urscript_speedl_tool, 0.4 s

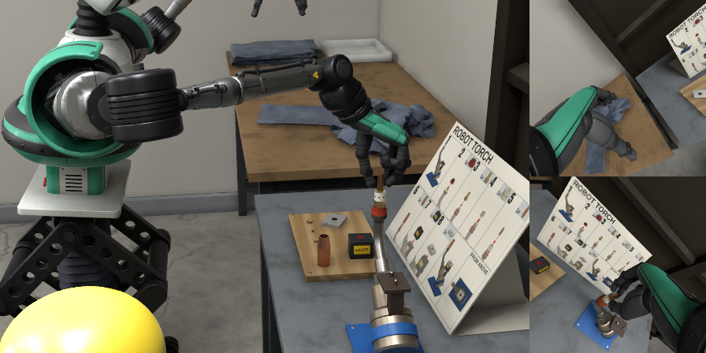R 188 491 1196, -2 100 -1, 97 2 24, 15, tips 15 32 125, 24 62 126, 6 62 125, -10 40 66, -21 39 59. L 28 314 1856, 0 100 0, -100 0 -9, 96, tips 15 12 123, 21 -106 124, 4 -106 125, -13 -107 122, -28 -104 102. Base. Camera 777, -1 38 93, 100 2 0

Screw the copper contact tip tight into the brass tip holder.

speedl(in_tool([-0.003, 0.004, 0.000, 0.00, -0.03, -1.73]), a=5) # right
rq_move(215) # right
set_thumb([0.000, 0.000, 0.000]) # right
set_index([0.000, 0.000, 0.000]) # right
set_middle([0.000, 0.000, 0.000]) # right
set_ring([0.000, 0.000, 0.000]) # right
set_little([0.000, 0.000, 0.000]) # right
speedl(in_tool([0.000, 0.000, 0.000, 0.00, 0.00, 0.00]), a=5) # left
rq_move(0) # left
set_thumb([0.000, 0.000, 0.000]) # left
set_index([0.000, 0.000, 0.000]) # left
set_middle([0.000, 0.000, 0.000]) # left
set_ring([0.000, 0.000, 0.000]) # left
set_little([0.000, 0.000, 0.000]) # left
set_base([0.000, 0.000, 0.000])
